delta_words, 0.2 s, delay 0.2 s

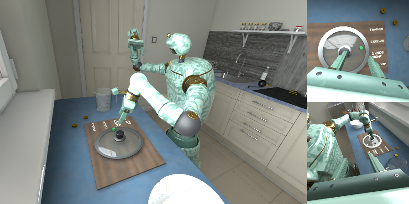R -95 119 1037, 27 57 -77, -94 -1 -34, 62. L -122 391 625, -38 93 0, -18 -7 98, 64. Base. Camera 526, 5 42 91, 99 -12 0

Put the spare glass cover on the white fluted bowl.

R right 0 L right 7 down 24 near 44 tipnear 3 ccw 10 tipright 3 B500500500
